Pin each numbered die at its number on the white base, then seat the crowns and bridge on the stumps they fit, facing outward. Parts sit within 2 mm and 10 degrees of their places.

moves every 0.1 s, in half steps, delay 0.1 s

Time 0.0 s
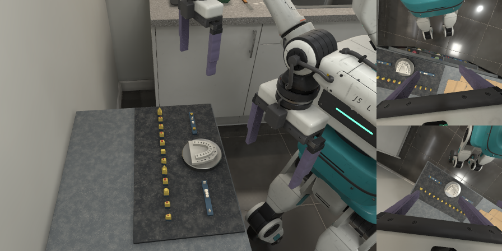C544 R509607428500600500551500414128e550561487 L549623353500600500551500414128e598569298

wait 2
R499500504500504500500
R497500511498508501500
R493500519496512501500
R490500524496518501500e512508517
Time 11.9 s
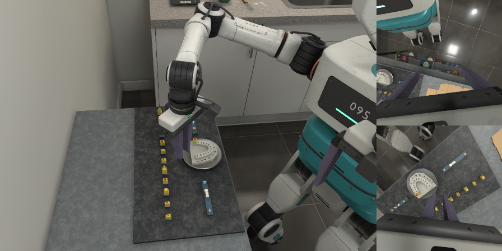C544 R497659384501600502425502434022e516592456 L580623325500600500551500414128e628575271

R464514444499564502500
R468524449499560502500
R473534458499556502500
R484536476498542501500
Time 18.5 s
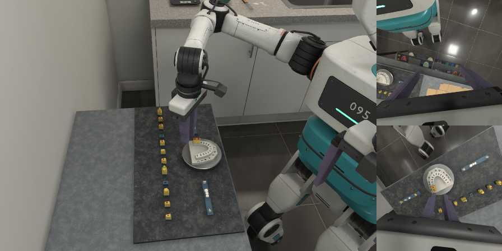C544 R501660403501600501440501420023e522596475 L580623325500600500551500414128e628575271

R441508484499570502500
R444520488501570502500
R450530488501568502500
R462536491499564502500
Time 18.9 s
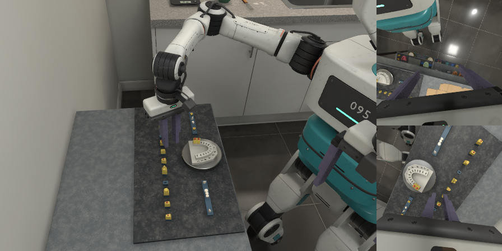C544 R488665400501600500405501468023e519596469 L580623325500600500551500414128e628575271

R477534494499548502500
R491530497500530500500
R498516499500514500500
R500506500
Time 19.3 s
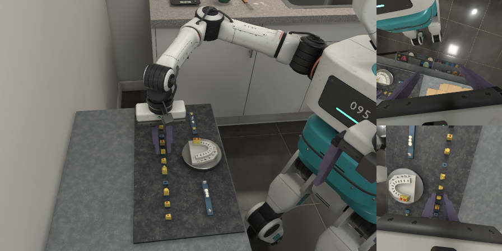C544 R486670399501600500401501487023e518599467 L580623325500600500551500414128e628575271

R500500500499500502500
hold
R500498500500500500500
hold
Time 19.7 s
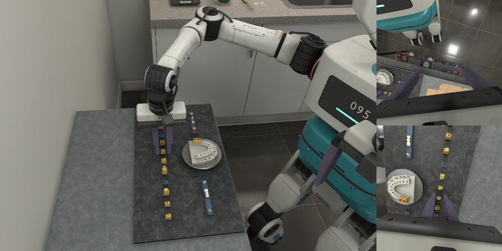C544 R486670399500600500401500488023e518599467 L580623325500600500551500414128e628575271

R500502500
R500510500
R502516499
R502514499
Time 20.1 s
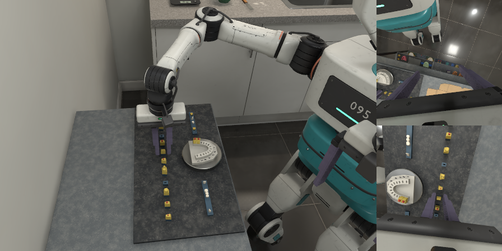C544 R486672399500600500401500488023e518599467 L580623325500600500551500414128e628575271

R500510500e499498496
R498508501e499498496
R500504500500498500484e500500500
Re500500500
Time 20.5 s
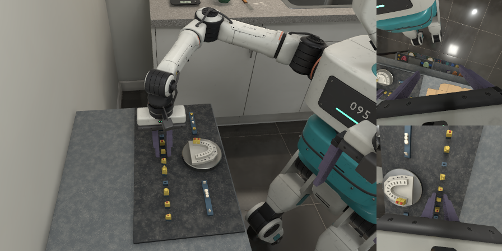C544 R486673399500600500401500487023e518599467 L580623325500600500551500414128e628575271

R500500500
hold
R500498500
R500486500
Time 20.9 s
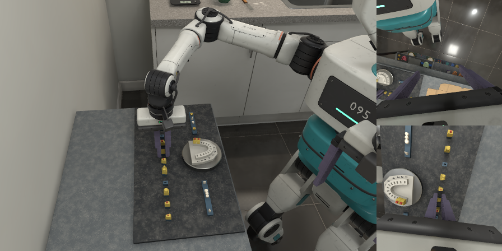C544 R486673399500600500401500487013e518599467 L580623325500600500551500414128e628575271

R502470499500498500500
R507454502500478500500
R518446505500456500500
R534446509500442500500
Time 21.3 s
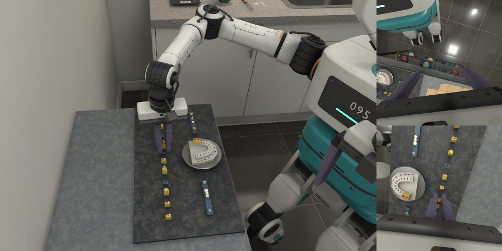C544 R488664400500600500404500470013e519596468 L580623325500600500551500414128e628575271

R551454510500436500500
R562464513499434498500
R569476515501434498500e514490527
R572486516502434499500
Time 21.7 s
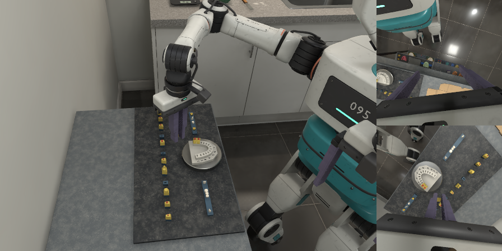C544 R503655403499600500435500424013e522594475 L580623325500600500551500414128e628575271

R572496516502434499500
R569510515501436498500
R560522513501440498500
R538528507499458498500
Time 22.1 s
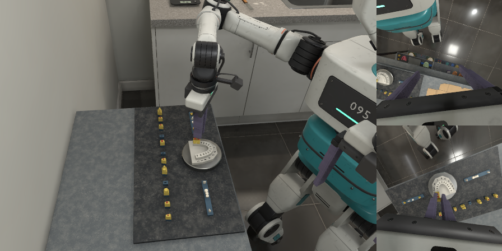C544 R516657406499600500473500404013e524596480 L580623325500600500551500414128e628575271

R518528503499476498500
R504520501
R500508500500496500500
R500500500
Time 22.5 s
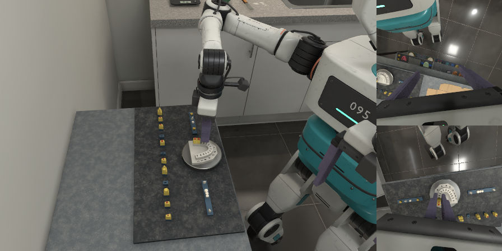C544 R518661406500600500484500401013e525598481 L580623325500600500551500414128e628575271

hold
hold
R498504499
R498508499
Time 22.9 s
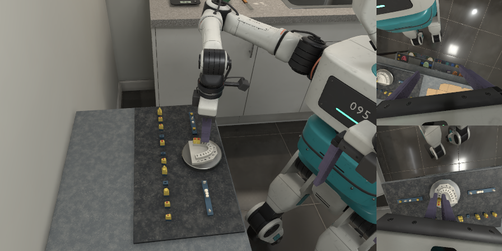C544 R518662406500600500484500401013e525598481 L580623325500600500551500414128e628575271

R498510501
R498508501
R500506500
R500506500
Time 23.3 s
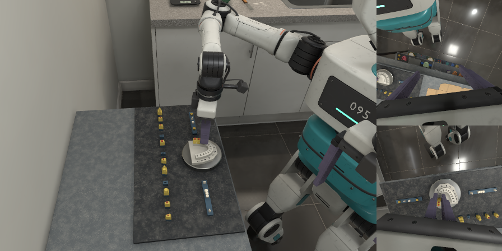C544 R517664406500600500484500401013e525599481 L580623325500600500551500414128e628575271

hold
hold
hold
R500506500
R500510500
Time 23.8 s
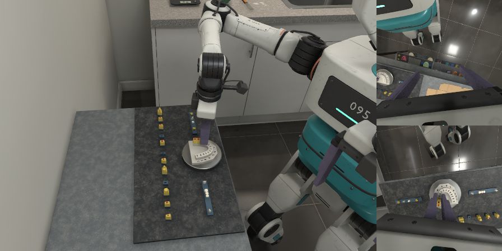C544 R517664406500600500484500401013e524599481 L580623325500600500551500414128e628575271

R500510500
R500508500500500500510
R502504499500500500506
hold
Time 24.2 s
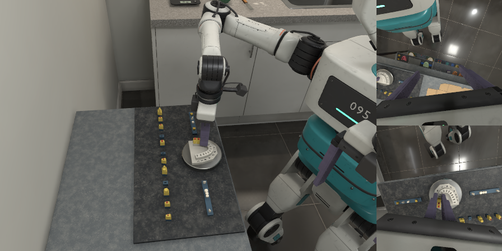C544 R517666406499600500484500401017e524599481 L580623325500600500551500414128e628575271

hold
hold
hold
R498498501
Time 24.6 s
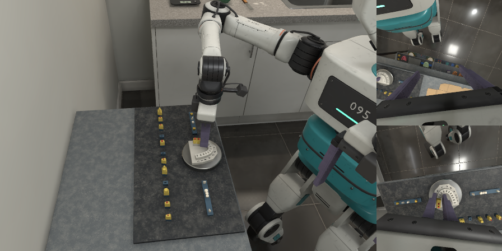C544 R518666406500600500484500401019e524600481 L580623325500600500551500414128e628575271

R498488501
R499474496500504500503e501482496
R489468476500516500500
R478470454500532500500
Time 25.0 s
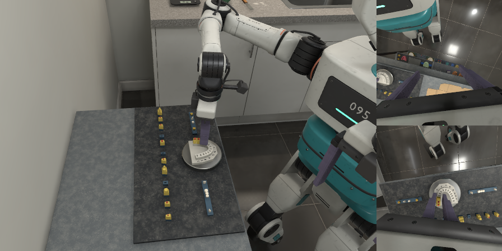C544 R516661404500600500479500402019e524597479 L580623325500600500551500414128e628575271

R467484433500546500500
R459496418500554500500
R457500413500556500500
R457500413498556501500
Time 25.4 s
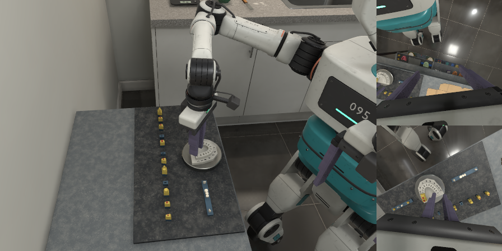C544 R508659387501600501444501417022e517593461 L580623325500600500551500414128e628575271

R457500413498556501500
R457502413499556502500
R457504413499558502500e496490409
R458506415499556502500
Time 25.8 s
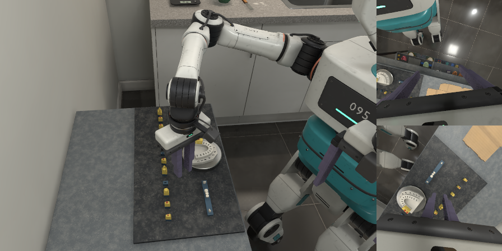C544 R498659366501600500411501454022e515592441 L580623325500600500551500414128e628575271

R460520422499554502500
R465536433498550501500
R477542457498538501500
R488538481499524502500
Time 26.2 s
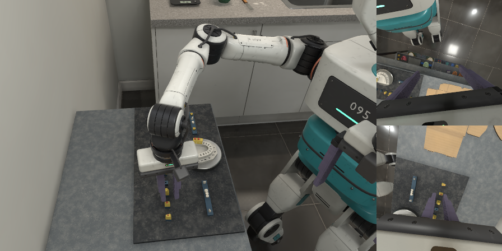C544 R492666354501600500402501483022e516595425 L580623325500600500551500414128e628575271

R494522495499512502500
hold
hold
hold
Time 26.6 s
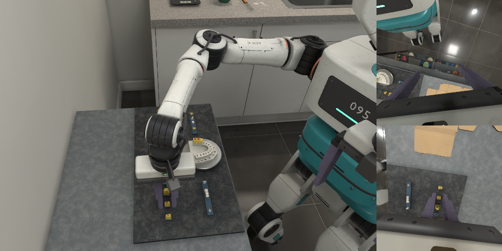C544 R491669353500600500401500488022e516596424 L580623325500600500551500414128e628575271

R500512500
R502522499
R502522499500498500500
R500514500
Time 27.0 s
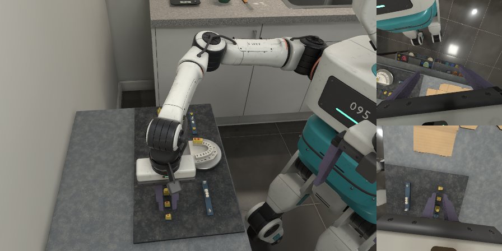C544 R492672353500600500401500487022e515598424 L580623325500600500551500414128e628575271

R499508502
R498504501500500500485
R500502500
hold
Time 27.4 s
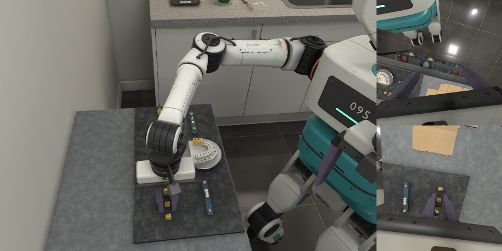C544 R491673353500600500401500487022e515599424 L580623325500600500551500414128e628575271

hold
hold
hold
R500496500
R500484500
